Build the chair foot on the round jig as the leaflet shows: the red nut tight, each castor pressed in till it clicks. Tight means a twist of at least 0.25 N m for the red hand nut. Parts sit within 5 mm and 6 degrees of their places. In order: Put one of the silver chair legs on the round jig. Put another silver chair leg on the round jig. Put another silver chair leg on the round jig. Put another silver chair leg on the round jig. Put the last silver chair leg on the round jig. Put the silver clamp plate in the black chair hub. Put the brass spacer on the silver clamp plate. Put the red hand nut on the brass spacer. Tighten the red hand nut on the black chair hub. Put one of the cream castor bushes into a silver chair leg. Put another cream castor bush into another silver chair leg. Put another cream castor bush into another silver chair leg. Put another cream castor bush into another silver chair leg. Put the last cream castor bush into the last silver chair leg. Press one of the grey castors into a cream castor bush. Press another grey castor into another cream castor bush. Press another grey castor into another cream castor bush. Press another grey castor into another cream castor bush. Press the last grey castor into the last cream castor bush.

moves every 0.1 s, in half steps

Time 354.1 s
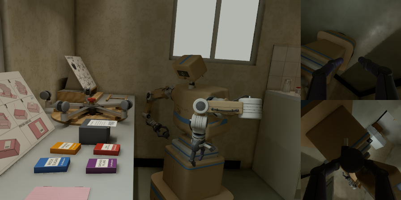C511 R544660680563526427564430531032t500477645i500525646e509581717 L566620483512595528432528432036t500526646i500474646e609544459

R501462498e504466500 L503464499e496464502
R501462498e504466500 L502464501e496462502
R502460501e504466500 L500462500e496462502
R502462501e504466500 L502462501e496464502
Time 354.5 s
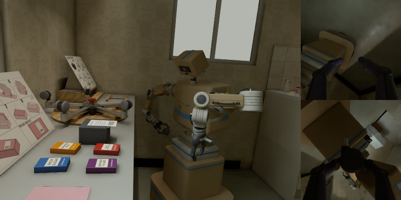C511 R544652680563526427564430531032t500477645i500525646e510574717 L566612483512595528432528432036t500526646i500474646e609536460

R503464499e504468498 L502466501e496466502
R503462499501500498500e504466498 L503464499e495462501
R502460501e504464498 L501462498500500500500e495458501
R502468501e503470495 L502468501e495460501
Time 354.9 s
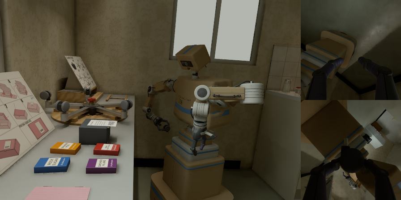C511 R544644680563526427564429531032t500477645i500525646e511566717 L566605483512595528432528432036t500526646i500474646e609528460

R503476499e500480496 L502478501e495470501
R502486501 L502486501500500500500
hold
hold
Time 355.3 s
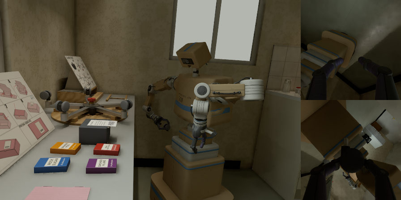C511 R544642680564526427564429531032t500477645i500525646e511564716 L566603483513595528432529432036t500526646i500474646e609524460

hold
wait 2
R501494498 L503494499
R501486498e501490498 L503488499e497488501
R500478500e501480498 L502476501e497478501
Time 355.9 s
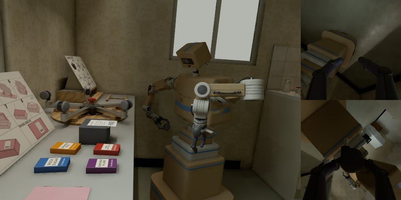C511 R544641680564526427564430531032t500477645i500525646e511563716 L566602483512595528432528432036t500526646i500474646e609524460

R502468501e503470499 L502466501e496466502
R501458498e503462502 L502458501e496462502
R500448500e504454505 L500450500e498458503
R502454501e503458502 L503454499e498460503
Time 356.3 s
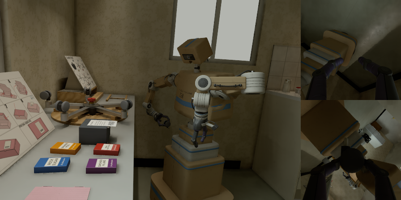C511 R544633680563526427564430531032t500477645i500525646e512555717 L566594483512595528432528432036t500526646i500474646e609516461

R502458501e503462499 L503458499e498462503
R503460499e503464499 L500460500e496460502
R501460498e503464499 L500460500e496462502
R502462501e503464499 L502462501e499462502
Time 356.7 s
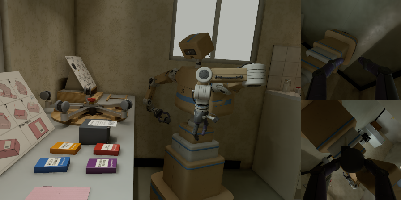C511 R544625680563526427564430531032t500477645i500525646e513547717 L566586483512595528432528432036t500526646i500474646e609508461

R502462501e503466499 L503462499e499464502
R500464500e501468498 L503464499e497466501
R501462498e503464499 L502462501e497464501
R501464498e501466498 L502464501e497466501
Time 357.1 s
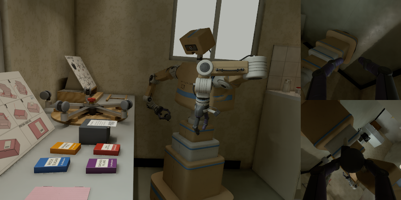C511 R544618680563526427564430531032t500477645i500525646e513540717 L566578483512595528432528432036t500526646i500474646e609500462

R502462501e503466499 L503464499e497464501
R502464501e501466498 L503464499e497464501
R503464499e501466498 L502464501e497464501
R501460498e501464498 L502462501e497462501
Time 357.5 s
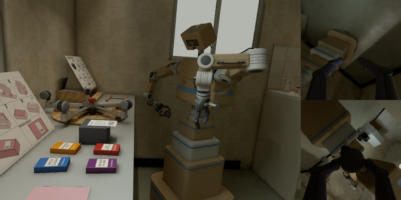C511 R544610680563526427564430531032t500477645i500525646e514532717 L566571483512595528432528432036t500526646i500474646e609493462

R502460501e501462498 L503460499e497462501
R502460501e501464498 L501460498e497462501
R503460499e503464499 L500460500e497462501
R503458499e502462501 L502458501e497460501
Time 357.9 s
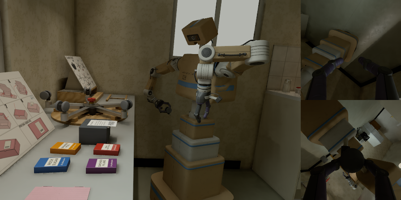C511 R544602680563526427564429531032t500477645i500525646e514524717 L566563483512595528432528432036t500526646i500474646e609485462

R503460499e501462498 L503460502e497460501
R502458501e501460498 L503460499e497460501
R502456501e501460498 L503458499e497460501
R502458501e501462498 L502460501e497460501
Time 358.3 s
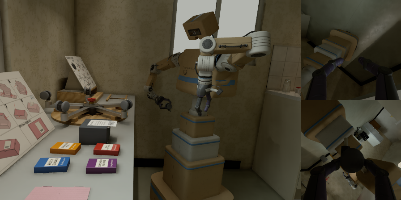C511 R544594680563526427564430531032t500477645i500525646e514516717 L566555483512595528432528432036t500526646i500474646e609476463

R503456499e500460500 L502458501e497458501
R503458499e500458500 L503458499e497458501
R502460501e499462497 L503460499e497460501
R502466501e500470493 L502468501e496462500
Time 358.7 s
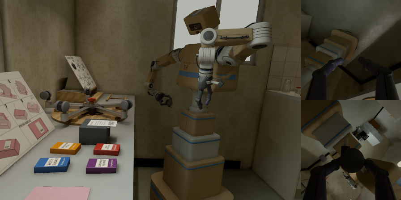C511 R544586680564526427564429531032t500477645i500525646e515507717 L566546483512595528432528432036t500526646i500474646e609468463

R503476499e500478493 L502476501e496472500
R501488498 Le495484501
hold
hold
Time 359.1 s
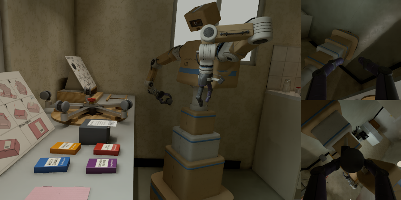C511 R544583680564526427564429531032t500477645i500525646e514505716 L566544483513595528432529432036t500526646i500474646e608464463

hold
hold
R483496474494496506500 L470492508500506504500e467482509
R463494444488492509500 L433486517499514509500e440470516
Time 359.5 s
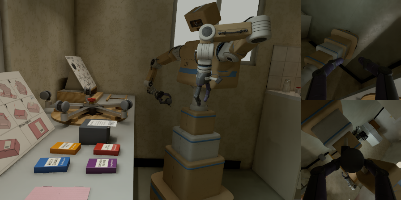C511 R542583676564525428565432534032t500477645i500525646e514505716 L561543484512596527429527435036t500526646i500474646e607463463

R447492423483488513500 L404484530502522513500
R443486419480486514500 L392484544504526514500
R441480413479486516500 L391486557504528516500
R441474411480486519500 L393488570506528517500
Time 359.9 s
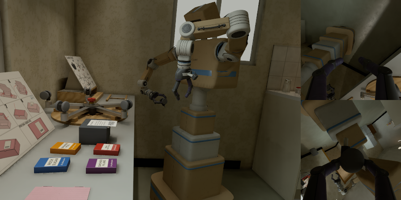C511 R529580659569523431567445549032t500477645i500525646e506506708 L538541494508596528416521450036t500526646i500474646e588458470

R446468414483484518500 L402492578506528517500
R449462413483482518500 L406492587509528517500
R450456414482482520500 L414494594510528515500
R454452416482482520500 L423496599510528515500
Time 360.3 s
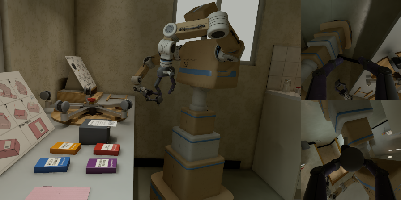C511 R518572641574524438566461564031t500477645i500525646e498504699 L519540512505595532406515470036t500526646i500474646e571458480

R457446418482482520500 L432498606512528516500
R460440417484480521500 L438498612514528515500
R464434417484478523500 L446498619515528513500
R468430419484478523500 L455498619515526513500
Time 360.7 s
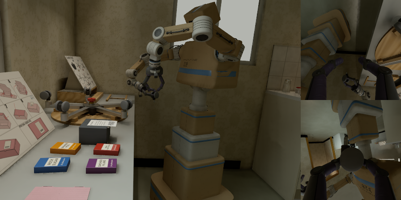C511 R510560624579529446560480578031t500477645i500525646e491497689 L505540537504592540401508491036t500526646i500474646e558461492

R473426422486478524500 L464498620515526513500
R479426428488478525500 L474498614516524512500
R486432439490480522500 L484496597514520508500
R493444452492484518500 L490496573510516506500
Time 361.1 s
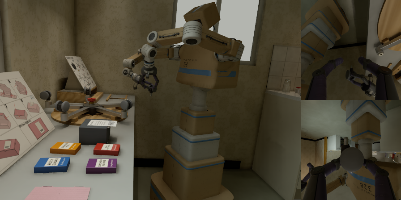C511 R505547610581539456549496587031t500477645i500525646e486487678 L500540559506587548400502508036t500526646i500474646e549464504

R498466471 L497496542506508506500
R502486489498498503500
L504498500502500501500
hold
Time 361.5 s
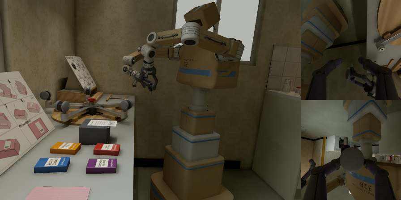C511 R504544608581541457547499588031t500477645i500525646e485484676 L499540563506587550401500511036t500526646i500474646e548465507

hold
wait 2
R505496499 L505498496
R507496500 L506498494
hold
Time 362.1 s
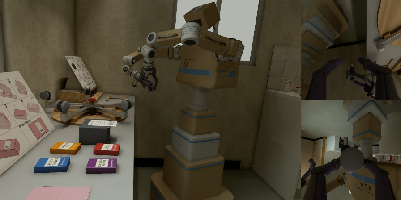C511 R505544608581540457547499588031t500477645i500525646e485485676 L499540562506587550401500511036t500526646i500474646e548465507

L505498499
hold
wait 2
B504502497
B510505491
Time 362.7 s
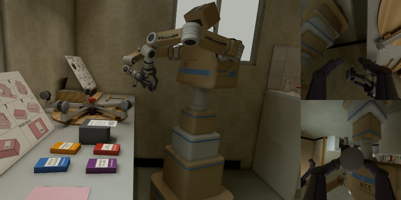C511 R505544608581540457548499588031t500477645i500525646e485485676 L499540562506587550401500511036t500526646i500474646e547465506

B517509485
B522512481
B528514477
B533516472
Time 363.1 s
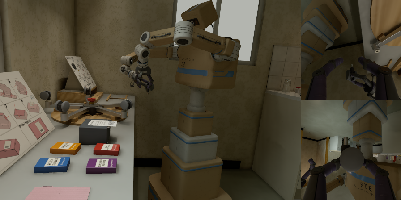C511 R499544605578540453552499585031t500477645i500525646e483485673 L491540559508586549401500516036t500526646i500474646e536466501

B538519468
B540520466
R504496498 B542521464
B543522464
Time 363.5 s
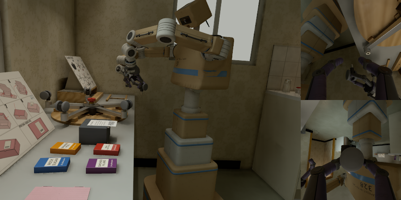C511 R487544600573540445560499580031t500477645i500525646e479485670 L475540555513586548403500526036t500526646i500474646e515466493

B544522463
B543521464
B540520467
B537519469
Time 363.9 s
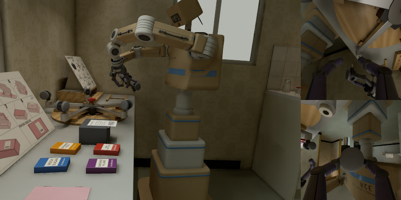C511 R475544595567540438568499573031t500477645i500525646e474485666 L458540552518587547407500536036t500526646i500474646e491465486

B533516472
B528514477
B522511481
B515508487
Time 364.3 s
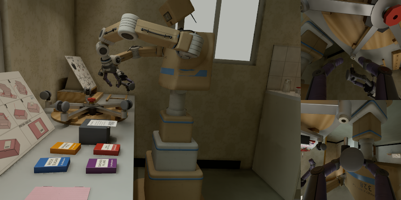C511 R466544593563540433573499568031t500477645i500525646e470485664 L446540552522586545409500542036t500526646i500474646e475465483

B509505492
hold
hold
hold
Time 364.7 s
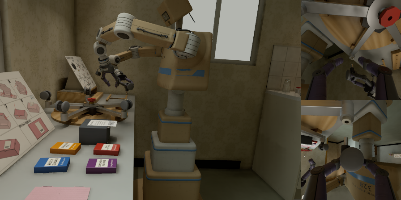C511 R465544593562540432574499567031t500477645i500525646e469485664 L444540552522587545410500544036t500526646i500474646e471465483

hold
hold
R500514500500502500500
R501530503
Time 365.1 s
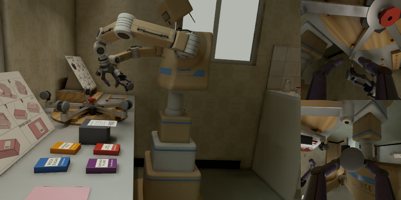C511 R464545593561540432574499567031t500477645i500525646e469485663 L444540552522587545410500544036t500526646i500474646e471465483

R502536501
R503532499
R504518498
hold
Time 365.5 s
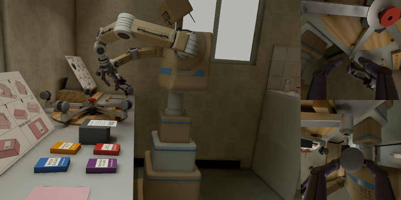C511 R464552594561540432575499567031t500477645i500525646e468488661 L444540552522587545410500544036t500526646i500474646e471465483

R504498498
hold
hold
R503500499
R503502499
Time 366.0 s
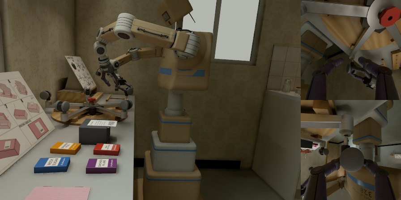C511 R464553594561540432575499566031t500477645i500525646e468489661 L444540552522587545410500544036t500526646i500474646e471465483

R504508498
R504512498
hold
hold
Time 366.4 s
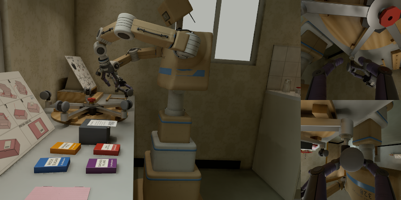C511 R464555594561540432575499567031t500477645i500525646e468490660 L444540552522587545410500544036t500526646i500474646e471465483

hold
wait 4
R501504498
R503512499
R504516498
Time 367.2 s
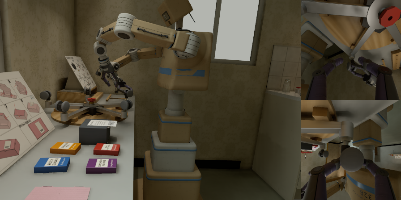C511 R464557594561540432575499566031t500477645i500525646e468490659 L444540552522587545410500544036t500526646i500474646e471465483

R504514498
R504508498
hold
hold
R504502498
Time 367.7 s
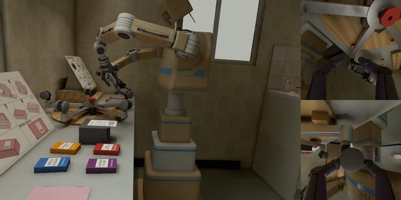C511 R464559594561540432575499567031t500477645i500525646e467492658 L444540552522587545410500544036t500526646i500474646e471465483

R505506496
R505510496
R505512496i500460479
R505512496
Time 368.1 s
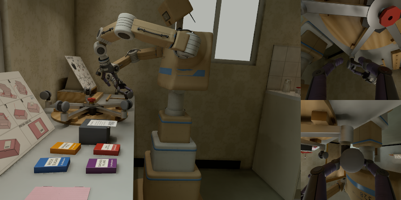C511 R464559593561540432575499567031t500477645i500525646e467492658 L444540552522587545410500544036t500526646i500474646e471465483

Rt500526488i500459479
Rt500527488i500458478
Rt500528487i500456477
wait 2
R504504498
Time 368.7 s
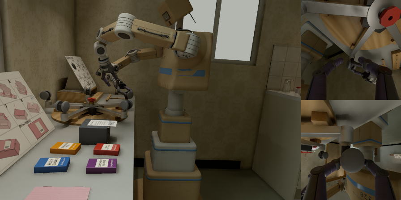C511 R464560593562539432574499567031t500478644i500525646e467492657 L444540552522587545410500544036t500526646i500474646e471466483

R503498499502502501500
R502494501
R502492501
R500492500
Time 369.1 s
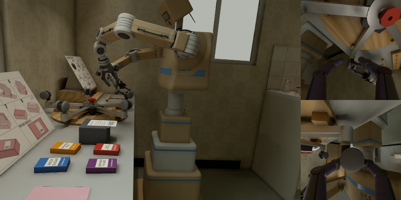C511 R464559594561540432575499566031t500477645i500525646e467492658 L444540552522587545410500544036t500526646i500474646e471466483

hold
Rt500527488i500458478
hold
Rt500521492i500467486
R503496499t500507498i500488497
Rt500499500i500501500
R504498498t500497500i500503500
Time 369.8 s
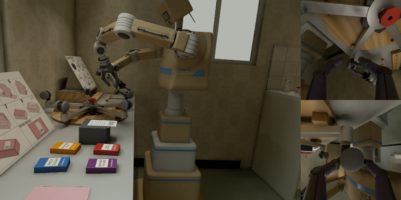C511 R464559594561540432575499566034t500476645i500526646e467492659 L444540552522587545410500544036t500526646i500474646e471465483

Rt500496500i500505500
Rt500484500i500515500
hold
Rt500489501i500509500
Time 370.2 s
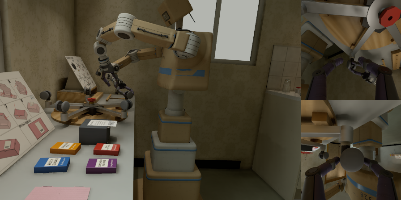C511 R464559594561540432575499566059t500462645i500538647e467492659 L444540552522587545410500544036t500526646i500474646e471465483

hold
R498492503 L506488494500498500500
R484478521 L510464478496492500500
R468462539503502502500 L518442457494484499500
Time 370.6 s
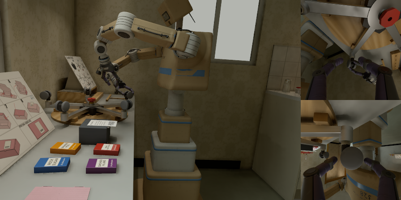C511 R462558596561540431575499566066t500458646i500541647e467490658 L445537550521587544409501541036t500526646i500474646e472463480

R459452555514506504500 L531436426489474498500
R458448566527512506500 L540442398488468497500
R465448570539522509500 L545456385488466497500
R473452572547530511500 L548466380488464497500
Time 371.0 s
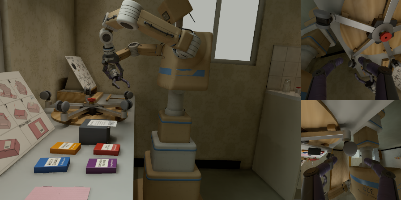C511 R453548609552554434581492557066t500458646i500541647e469478663 L451526531512590541402504520036t500526646i500474646e479457460

R479454576548536514500 L549474378488464497500
R484456576547540515500 L547480377488462497500e569490408
R487458575542546515500 L548486376489462496500e576494412
R489460575538548515500 L548490373490462497500e587496416
